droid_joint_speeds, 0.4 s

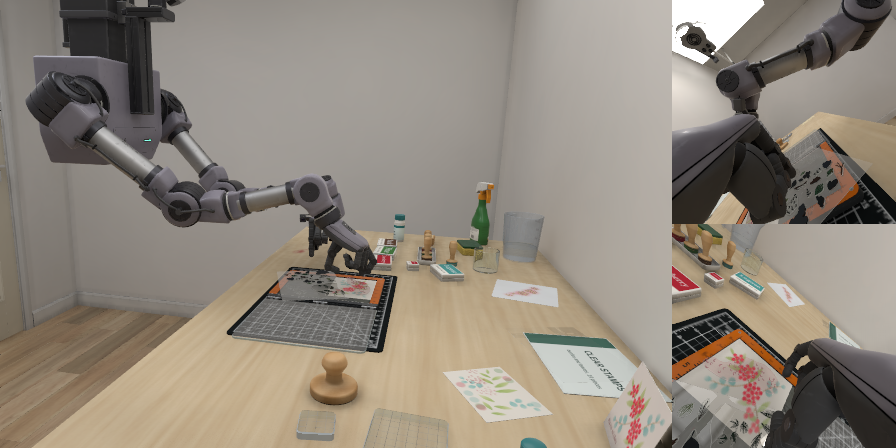R joints 42 -14 62 -13 -71 3, 688 -140 56, -6 0 -100, 100 6 -6, 28, tips 16 16 109, 24 76 110, 5 43 74, -11 40 65, -27 38 59. L joints 37 -6 66 70 -91 -77, 579 -16 72, 0 -62 -79, 0 79 -62, 0, tips 21 -43 81, 20 -45 124, 5 -44 75, -11 -40 66, -27 -38 60. Torso joints 591. Base. Camera 794 -1192 400, -13 97 -20, 99 14 3

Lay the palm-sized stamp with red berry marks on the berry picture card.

[-0.27, 0.08, 0.58, 0.44, -0.27, -0.70, 0.70, 0.000, 0.000, 0.000, 0.000, 0.000, 0.000, 0.000, 0.000, 0.003, 0.000, 0.000, 0.000, 0.000, 0.000, 0.000, 0.00, 0.00, 0.00, 0.00, 0.00, 0.00, 1.00, 0.000, 0.000, 0.000, 0.000, 0.000, 0.000, 0.000, 0.000, 0.000, 0.000, 0.000, 0.000, 0.000, 0.000, 0.000, 0.000, 0.000, 0.000, 0.000]
